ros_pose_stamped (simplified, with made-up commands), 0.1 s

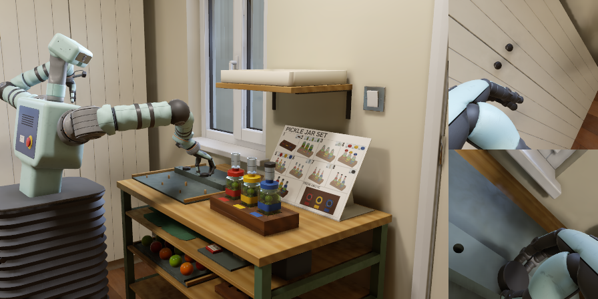R 634 -137 46, 0 -1 -100, 95 -30 0, 32, tips 13 18 104, 20 63 105, 5 62 105. L 305 469 346, 0 -1 -100, -41 -91 1, 81, tips 13 10 103, 18 -89 104, 3 -90 105. Base. Camera -505 -1668 525, 62 76 -19, 77 -63 -1
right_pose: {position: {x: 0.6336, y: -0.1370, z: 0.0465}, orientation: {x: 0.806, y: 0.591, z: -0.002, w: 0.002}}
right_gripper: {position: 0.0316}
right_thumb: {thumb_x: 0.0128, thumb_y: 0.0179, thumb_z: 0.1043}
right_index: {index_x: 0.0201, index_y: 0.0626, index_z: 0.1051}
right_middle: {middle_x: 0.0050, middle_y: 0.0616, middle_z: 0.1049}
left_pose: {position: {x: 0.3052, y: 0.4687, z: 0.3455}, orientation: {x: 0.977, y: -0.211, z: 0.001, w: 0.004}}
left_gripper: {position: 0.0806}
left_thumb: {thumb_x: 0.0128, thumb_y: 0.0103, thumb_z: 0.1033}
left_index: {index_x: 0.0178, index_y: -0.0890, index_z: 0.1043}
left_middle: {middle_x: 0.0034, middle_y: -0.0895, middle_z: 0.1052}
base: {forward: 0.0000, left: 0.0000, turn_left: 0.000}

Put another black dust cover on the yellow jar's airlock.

right_pose: {position: {x: 0.6335, y: -0.1374, z: 0.0502}, orientation: {x: 0.806, y: 0.591, z: -0.002, w: 0.002}}
right_gripper: {position: 0.0166}
right_thumb: {thumb_x: 0.0137, thumb_y: 0.0269, thumb_z: 0.1031}
right_index: {index_x: 0.0197, index_y: 0.0562, index_z: 0.1041}
right_middle: {middle_x: 0.0050, middle_y: 0.0571, middle_z: 0.1040}
left_pose: {position: {x: 0.3053, y: 0.4686, z: 0.3455}, orientation: {x: 0.977, y: -0.211, z: 0.001, w: 0.003}}
